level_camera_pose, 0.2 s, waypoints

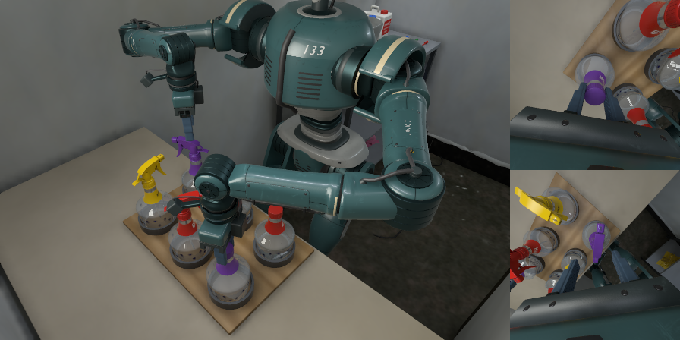R -175 496 742, -1 100 0, -13 0 99, 60. L -69 590 428, 0 100 1, 28 -1 96, 32. Base. Camera 748, -1 65 76, 100 1 0
R456624435499600500487500599060 L483648357500600501528499596032 B500500500

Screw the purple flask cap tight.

L483648357500600501535499594001
